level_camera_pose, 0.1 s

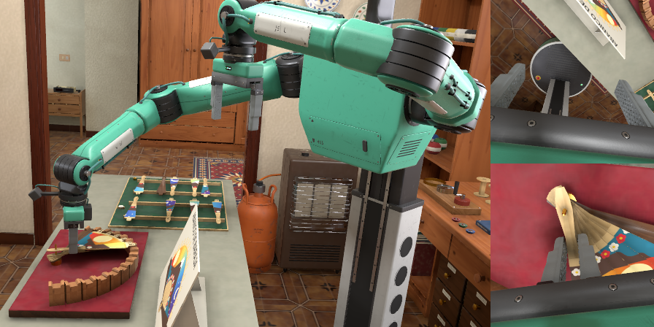R -404 607 1236, -2 100 -1, -34 0 94, 15. L -8 212 1083, 0 100 0, -67 0 75, 110. Base. Camera 672, 2 27 96, 100 -7 0
R399652559498600499466500594015 L498553521500600500433500575110 B500500500

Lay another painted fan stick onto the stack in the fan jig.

R399653559498600499466500594000
